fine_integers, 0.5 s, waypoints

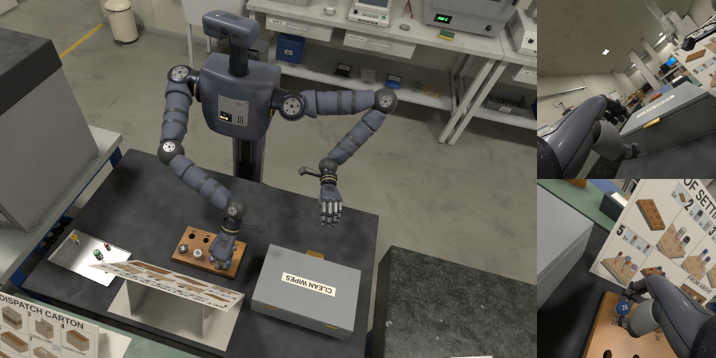R 606 141 852, 0 2 -100, 98 -19 0, 18, tips 16 29 124, 26 63 126, 6 61 125, -10 43 56, -22 42 51. L 398 439 957, 70 15 -70, -68 -15 -72, 50, tips 15 -15 124, 21 -79 126, 4 -79 125, -12 -80 122, -27 -82 110. Base. Camera 1116 362 2005, -62 -12 -77, -27 96 6
60599,14109,85236,-24188,-19868,-223,1798,1593,2868,12378,2559,6278,12555,626,6054,12503,-1036,4308,5607,-2196,4155,5117,39763,43933,95728,-18977,15355,-6539,4956,1460,-1452,12434,2113,-7926,12571,431,-7890,12529,-1237,-8001,12179,-2738,-8208,10956,0,0,0

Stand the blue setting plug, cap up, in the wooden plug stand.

60611,14000,85193,-24194,-19856,-193,3524,1501,2084,12386,2465,7180,12556,711,7104,12488,-1036,4158,5907,-2146,4005,5417,39746,43944,95707,-18974,15356,-6535,4947,1477,-1506,12434,2110,-7945,12572,434,-7898,12526,-1235,-8020,12181,-2730,-8213,10956,0,0,0
